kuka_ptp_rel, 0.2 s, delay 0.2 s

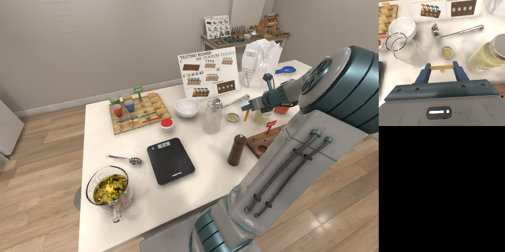R joints 89 21 36 110 40 35 -87, 441 -390 180, 67 0 -74, -1 -100 0, 55. Torso joints 537. Base. Head -24 44. Camera -2 116 642, 66 -29 -69, -41 -91 0

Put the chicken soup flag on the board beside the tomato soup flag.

PTP_REL {A1 3.26, A2 1.43, A3 0.23, A4 2.44, A5 1.76, A6 -0.80, A7 -5.64}
GRIP(45.2)
